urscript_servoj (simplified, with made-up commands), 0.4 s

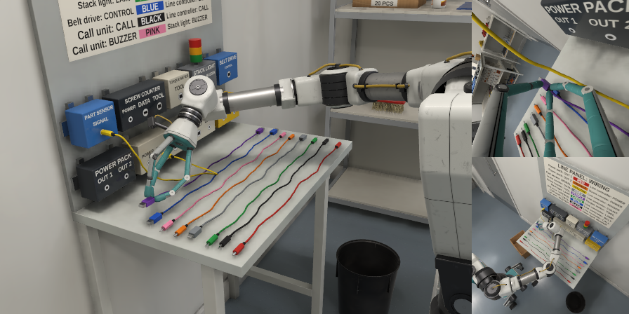R joints 85 26 -86 62 -53 62 -75, 683 90 51, -6 75 -66, 6 -66 -75, 14, tips 0 -24 199, 7 1 197, -8 2 197. Torso joints 240. Base. Camera -56 759 584, 54 -73 -41, -81 -58 -4
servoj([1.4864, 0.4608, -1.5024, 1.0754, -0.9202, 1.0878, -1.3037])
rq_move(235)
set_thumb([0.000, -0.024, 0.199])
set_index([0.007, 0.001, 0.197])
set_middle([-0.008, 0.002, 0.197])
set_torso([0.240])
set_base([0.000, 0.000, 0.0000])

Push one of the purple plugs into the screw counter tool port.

servoj([1.6243, 0.7664, -1.5587, 1.6334, -1.1323, 0.8478, -0.7282])
rq_move(255)
set_index([-0.003, 0.000, 0.193])
set_middle([0.003, 0.002, 0.194])
